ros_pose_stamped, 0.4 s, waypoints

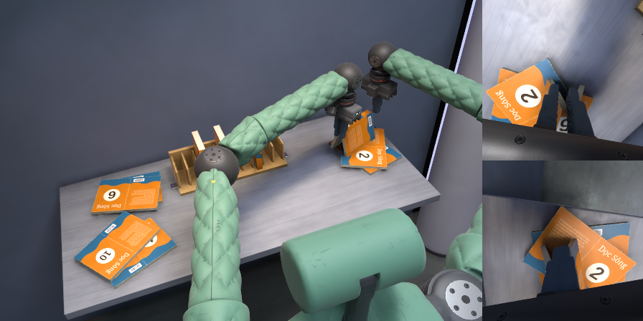R 832 -538 129, 2 -4 -100, -93 -36 0, 0. L 769 -366 122, -2 5 -100, 93 35 0, 12. Base. Camera -277 253 1067, 73 -19 -66, -32 -95 -8
right_pose: {position: {x: 0.8320, y: -0.5381, z: 0.1288}, orientation: {x: 0.823, y: -0.567, z: 0.019, w: 0.014}}
right_gripper: {position: 0.0000}
left_pose: {position: {x: 0.7688, y: -0.3657, z: 0.1218}, orientation: {x: -0.568, y: -0.823, z: -0.015, w: 0.021}}
left_gripper: {position: 0.0123}
base: {forward: 0.0000, left: 0.0000, turn_left: 0.000}

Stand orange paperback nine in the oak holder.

right_pose: {position: {x: 0.8329, y: -0.5405, z: 0.1618}, orientation: {x: 0.824, y: -0.567, z: 0.019, w: 0.014}}
left_pose: {position: {x: 0.7808, y: -0.3603, z: 0.1215}, orientation: {x: -0.568, y: -0.822, z: -0.013, w: 0.020}}
left_gripper: {position: 0.0795}
